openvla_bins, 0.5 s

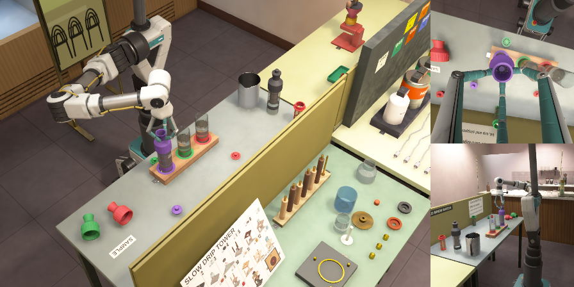R -201 -23 1830, -2 65 76, 85 -39 35, 23, tips 0 -23 199, 21 11 199, -5 4 194. Base. Camera 1546, -1 -68 -73

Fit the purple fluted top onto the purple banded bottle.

128 132 133 121 131 125 11 128 128 128 123 134 128 128 128 128 128 128 128
